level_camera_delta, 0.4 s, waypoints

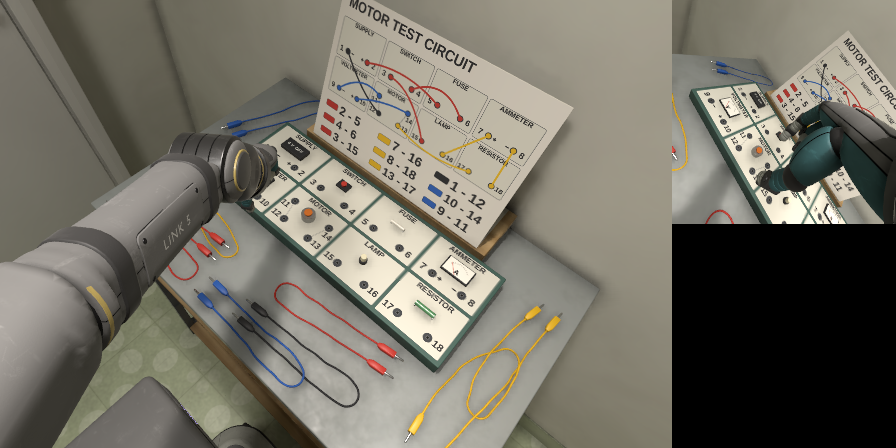R -89 512 381, -5 100 4, 37 -2 93, 29, tips 13 11 105, 13 67 105, 5 37 63. Base. Camera 744, 4 84 54, 100 -4 0

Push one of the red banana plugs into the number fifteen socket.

R563596494513484471488t500508500i500490500m500500501 B500500500
